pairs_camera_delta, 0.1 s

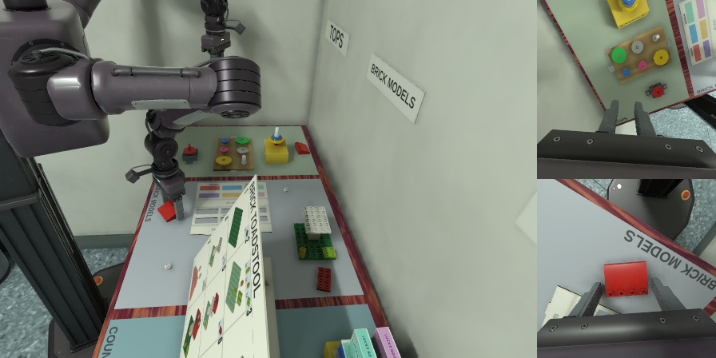R -281 82 919, -4 80 59, -63 -48 61, 79. L -176 -374 1085, -4 80 59, -39 53 -75, 25. Base. Camera 642, 4 -80 -59

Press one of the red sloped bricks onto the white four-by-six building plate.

R: position x=-1 y=+0 z=+1 grip=-40 | base forward=+0 left=+0 turn_left=+0.0
